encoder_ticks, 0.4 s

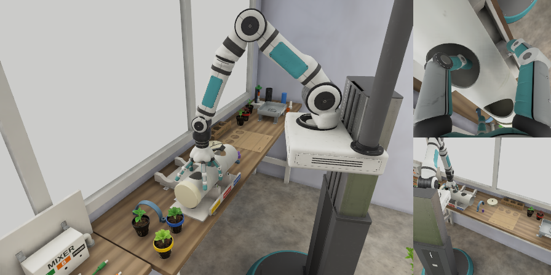R joints -3 41 118 8 20 -76, 505 39 116, 1 5 -100, 30 95 5, 158, tips 0 -42 143, 76 -25 147, 69 95 129, -70 94 130, -76 -25 147. Torso joints 874. Base. Camera 256 979 785, 21 -87 -44, -98 -22 -3
2009,2515,3394,2137,2276,1180,158,0,-42,143,76,-25,147,69,95,129,-70,94,130,-76,-25,147,874,0,0,2048

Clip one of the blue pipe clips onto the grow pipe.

2007,2405,3415,2114,2366,1297,158,0,-46,146,76,-25,147,70,95,129,-69,94,130,-76,-25,147,874,0,0,2048
